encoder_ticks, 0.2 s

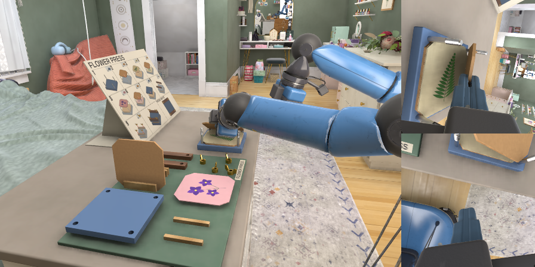R joints 6 -15 129 0 -98 -31, 391 -244 79, 28 -2 -96, 41 -90 14, 0. L joints -33 18 71 49 -42 22, 549 -218 81, 35 -82 -45, 0 -48 88, 3. Torso joints 671. Base. Camera 393 585 362, 24 -90 -36, -97 -25 -2
2111,1882,3518,2053,930,1698,0,1676,2251,2861,2603,1575,2299,3,671,0,0,2048

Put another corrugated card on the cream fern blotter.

2111,1882,3518,2053,930,1698,0,1676,2253,2858,2605,1575,2296,21,671,0,0,2048
